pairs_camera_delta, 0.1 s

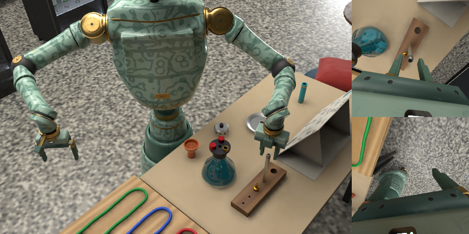R -437 152 1370, 6 74 67, -100 5 3, 110. L 346 138 1344, 6 74 67, 87 29 -40, 40. Base. Camera 1213, -6 -74 -67

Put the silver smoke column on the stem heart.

R: position x=+0 y=+0 z=+0 | L: position x=+1 y=+16 z=+15 rotation rx=-0.1 ry=+0.1 rz=+0.0 | base forward=+0 left=+0 turn_left=+0.0
